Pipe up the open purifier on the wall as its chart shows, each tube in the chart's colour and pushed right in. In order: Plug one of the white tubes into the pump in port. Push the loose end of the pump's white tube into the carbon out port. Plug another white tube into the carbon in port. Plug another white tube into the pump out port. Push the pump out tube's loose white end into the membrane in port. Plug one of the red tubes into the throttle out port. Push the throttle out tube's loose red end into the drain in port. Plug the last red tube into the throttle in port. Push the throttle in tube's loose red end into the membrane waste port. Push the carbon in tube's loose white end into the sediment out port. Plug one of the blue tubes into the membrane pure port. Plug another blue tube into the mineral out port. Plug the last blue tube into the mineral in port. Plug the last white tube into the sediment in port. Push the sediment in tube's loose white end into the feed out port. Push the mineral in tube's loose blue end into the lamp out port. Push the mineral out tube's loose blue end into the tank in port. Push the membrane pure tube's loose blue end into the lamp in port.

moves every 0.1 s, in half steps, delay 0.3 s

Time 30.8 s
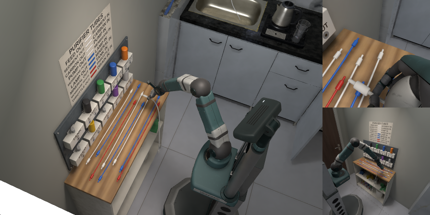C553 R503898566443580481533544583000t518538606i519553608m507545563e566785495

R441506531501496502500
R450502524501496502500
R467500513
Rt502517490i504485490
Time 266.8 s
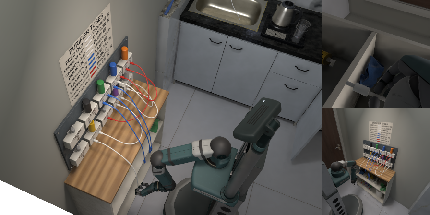C553 R492998455431546556435497424001t518535605i519557606m507544573e522885449

Rt500504500i501495500
Ri501495500
Ri501495499
Rt500501499i500497499
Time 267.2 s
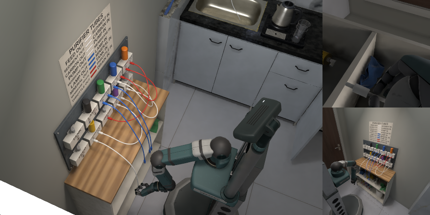C553 R492998455432546556435497424000t518537606i519556608m507544574e522885449

Rt500505496i501494496m500500499
Rt501511494i502490494m500500497
Rt502514491i503487491
Rm500500497
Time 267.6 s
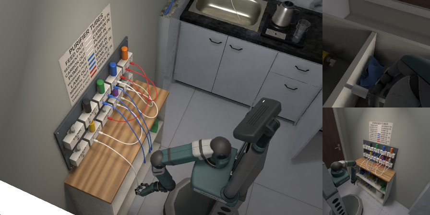C553 R492998455432546556435497424000t518537607i519554609m507544574e522885449

Rm500500497
Rt501514492m500500497
Rm500500497
Rm500500497
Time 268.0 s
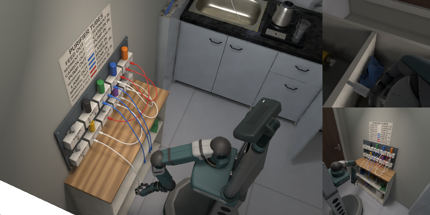C553 R492998455432546556435497424000t518537607i519552608m507544571e522885449

R502494496496500498500m500500497
R507462474477504490500m500500497
R513426449458506482500m500500497
R514404440449510477500
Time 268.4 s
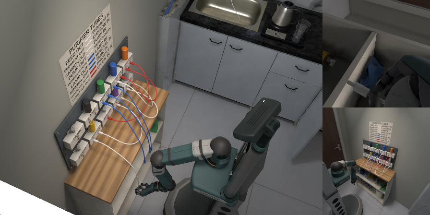C553 R492998455432546556435497424000t518538607i519552608m507544568e522885449

R511398443446516474500m500501498
R503394449449520471500
R495392455450526468500
R492392458451530467500
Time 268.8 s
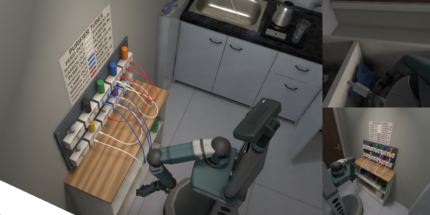C553 R495986446441567545431486429000t518538607i519552608m507544564e516868443

R492392461454532467500
R490392462457534468500
R489392463458538467500
R490394465461540467500
